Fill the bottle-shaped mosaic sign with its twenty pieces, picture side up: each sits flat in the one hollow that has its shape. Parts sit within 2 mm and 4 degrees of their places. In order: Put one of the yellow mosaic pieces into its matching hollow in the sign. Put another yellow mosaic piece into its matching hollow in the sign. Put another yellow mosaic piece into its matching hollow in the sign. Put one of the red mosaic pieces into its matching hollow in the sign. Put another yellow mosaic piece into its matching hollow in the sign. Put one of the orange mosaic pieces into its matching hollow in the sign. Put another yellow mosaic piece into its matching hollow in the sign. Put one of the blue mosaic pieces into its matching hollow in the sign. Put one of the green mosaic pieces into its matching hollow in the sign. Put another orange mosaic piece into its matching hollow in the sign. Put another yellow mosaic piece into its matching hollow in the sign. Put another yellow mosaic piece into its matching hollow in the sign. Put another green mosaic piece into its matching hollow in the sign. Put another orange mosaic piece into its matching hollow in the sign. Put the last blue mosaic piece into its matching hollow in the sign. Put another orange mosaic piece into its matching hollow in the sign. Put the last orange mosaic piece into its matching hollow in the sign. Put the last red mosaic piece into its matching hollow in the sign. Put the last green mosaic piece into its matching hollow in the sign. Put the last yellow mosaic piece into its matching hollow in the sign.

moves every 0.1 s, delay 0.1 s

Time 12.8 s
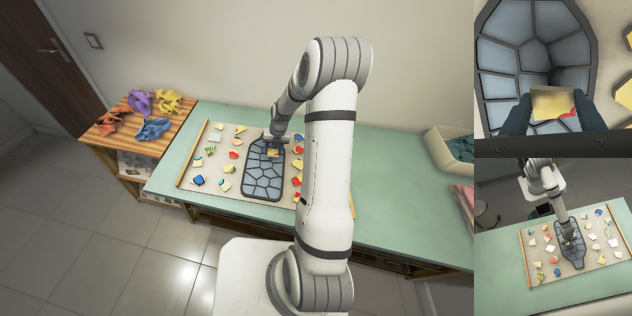C552 R535669396501600500599499488051e536541335

R464507508501505501500
R477507505501503500500
R486506503500502500500
R494504501
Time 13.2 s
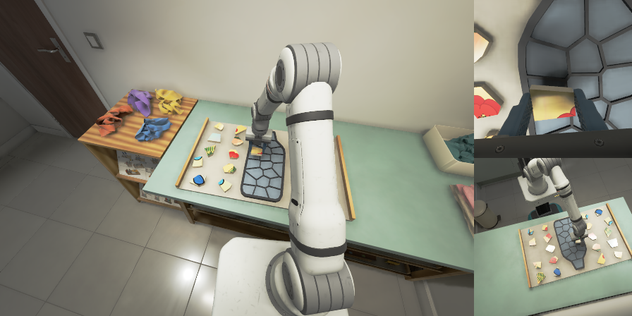C552 R521672399501600501598500482051e530544337

hold
hold
hold
hold
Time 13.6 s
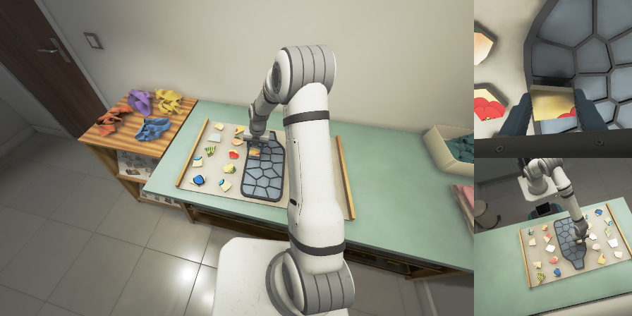C552 R520673399500600500598500481051e530544338

R500504500
R500509499
R500510499
R500509499
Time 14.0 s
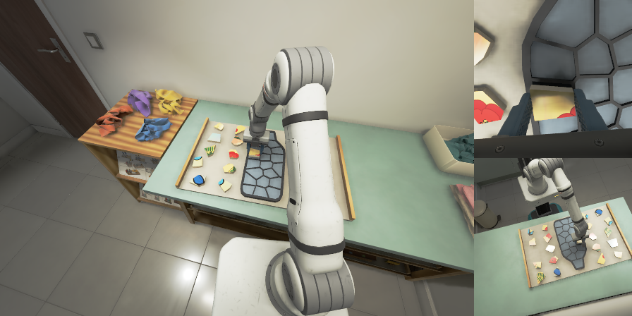C552 R520676399500600500598500481051e530546339

R500507500
R500505500
R500502500
R500501500500500500514
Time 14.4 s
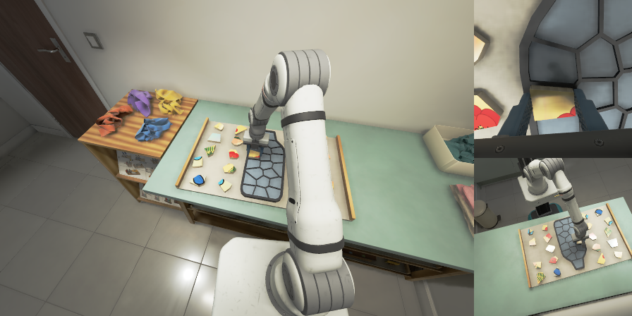C552 R520678399500600500598500481051e530547340

R500501500500500500506
hold
hold
hold
